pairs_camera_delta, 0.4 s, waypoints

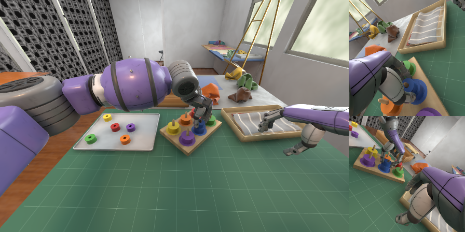R 274 62 316, -7 68 73, -36 -69 62, 60, tips 15 9 125, 21 84 125, 4 84 125, -13 85 122. L 104 24 460, 0 79 61, -72 42 -55, 28, tips 15 -21 124, 24 -65 125, 6 -65 125, -10 -43 56. Base. Head 0 37. Camera 362, 0 -80 -60

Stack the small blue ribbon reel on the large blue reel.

R: thumb thumb_x=+0 thumb_y=+0 thumb_z=+0 index index_x=+0 index_y=+0 index_z=+0 middle middle_x=+0 middle_y=+0 middle_z=+0 ring ring_x=+0 ring_y=+0 ring_z=+0 | L: position x=+0 y=+0 z=+0 grip=+6 thumb thumb_x=+0 thumb_y=+3 thumb_z=+0 index index_x=+0 index_y=-3 index_z=+0 middle middle_x=+0 middle_y=-3 middle_z=+0 ring ring_x=+0 ring_y=+0 ring_z=+0 | base forward=+0 left=+0 turn_left=+0.0 | head pan=+0.1 tilt=+0.0
